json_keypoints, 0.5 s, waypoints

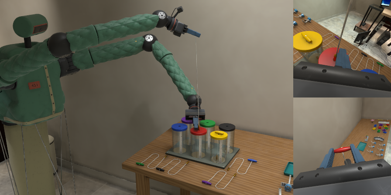R 896 514 691, 59 70 -40, 77 -64 0, 49. L 904 507 177, 58 -69 -44, -77 -64 0, 0. Camera 1930 -906 922, -67 67 -31, 72 70 -4
{"right": {"points": [825.8, 430.0, 740.0, 869.9, 536.2, 691.4, 922.7, 491.9, 691.4]}, "left": {"points": [834.6, 589.4, 229.3, 896.0, 500.1, 176.7, 911.4, 512.9, 176.8]}}

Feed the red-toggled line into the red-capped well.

{"right": {"points": [833.0, 438.5, 711.3, 880.9, 541.3, 662.2, 926.1, 503.2, 662.1]}, "left": {"points": [820.6, 603.0, 248.0, 881.4, 514.0, 194.3, 897.0, 527.0, 194.2]}}
